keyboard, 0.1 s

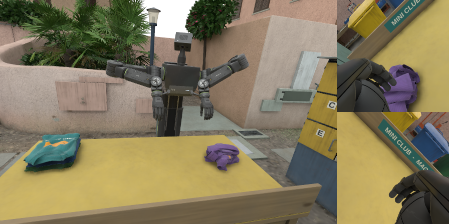R -27 337 885, -1 100 0, 23 0 -97, 49, tips 12 8 104, 18 70 105, 3 70 105, -11 70 103, -23 72 91. L 244 338 950, 0 100 0, -22 0 97, 49, tips 13 -8 104, 18 -70 105, 4 -70 105, -11 -70 102, -24 -72 92. Base. Camera 1329, 2 32 95, 100 -7 0

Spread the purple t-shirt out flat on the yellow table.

R> a3 L> a3 r1 B 1 14 0.0
